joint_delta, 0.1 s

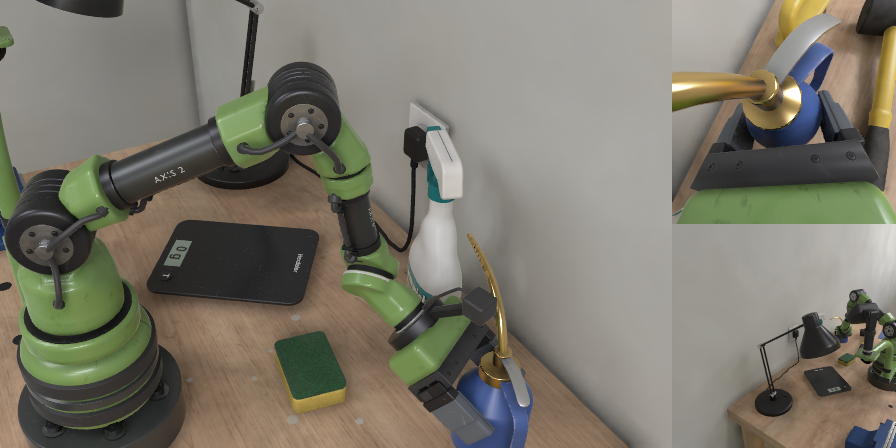R joints 24 60 109 -152 53 -24, 346 -246 88, 40 -70 -58, -87 -50 0, 76. Camera -44 -638 692, 38 72 -58, 88 -47 0

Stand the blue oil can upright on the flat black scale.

R482469606456574544490
